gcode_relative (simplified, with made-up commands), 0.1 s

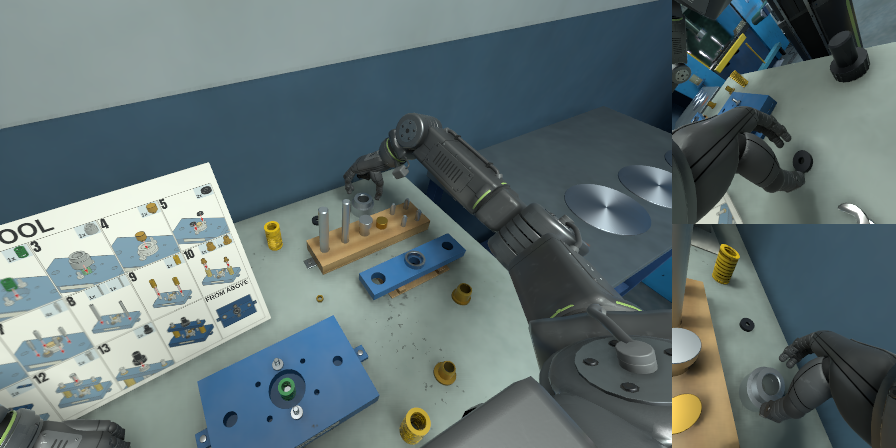R 613 -366 61, 0 0 -100, 78 62 0, 55, tips 12 5 105, 20 73 106, 5 73 105, -8 33 56, -18 32 50. L 306 199 35, 0 0 -100, 49 87 0, 40, tips 13 -13 105, 20 -66 106, 6 -66 106, -8 -34 56, -18 -32 50. Base. Head -27 46. Camera 125 -37 556, 62 -32 -72, -46 -89 0

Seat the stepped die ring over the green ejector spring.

T1 G91 G1 X0.4 Y-0.1 Z-1.9 A0.0 B0.0 C0.0 S47.0
T2 G91 G1 X0.0 Y0.0 Z0.0 A0.0 B0.0 C0.0 S40.2
